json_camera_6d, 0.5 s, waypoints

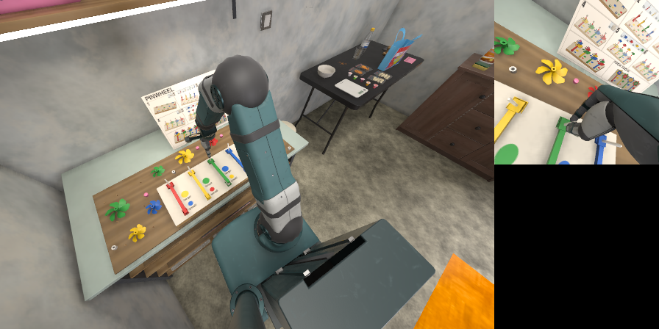R -191 -51 818, 9 81 57, -37 -51 78, 0, tips 15 38 124, 16 56 125, 7 44 66. Base. Camera 752, 0 -55 -84
{"arm": {"position": [-0.191, -0.051, 0.818], "rotation": [-0.925, 0.283, -0.255, -0.370, -0.507, 0.779], "gripper": 0.000, "thumb": [0.015, 0.038, 0.124], "index": [0.016, 0.056, 0.125], "middle": [0.007, 0.044, 0.066]}, "base": [0.000, 0.000, 0.000]}

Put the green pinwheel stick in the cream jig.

{"arm": {"position": [-0.191, -0.051, 0.818], "rotation": [-0.925, 0.283, -0.255, -0.370, -0.506, 0.779], "gripper": 0.007, "thumb": [0.015, 0.029, 0.125], "index": [0.015, 0.065, 0.126], "middle": [0.007, 0.044, 0.068]}, "base": [0.000, 0.000, 0.000]}
